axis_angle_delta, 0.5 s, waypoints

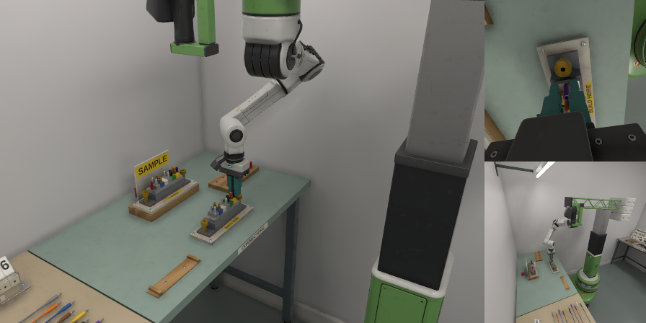R 538 -144 889, 0 0 -100, -100 2 0, 14. Base. Camera -170 939 1614, 48 -77 -43, -85 -53 -1

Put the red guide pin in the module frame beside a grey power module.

position: 2.5 -6.3 3.5; rotation: -0.97 0.17 -0.19 1.5
base: 0.0 0.0 0.0
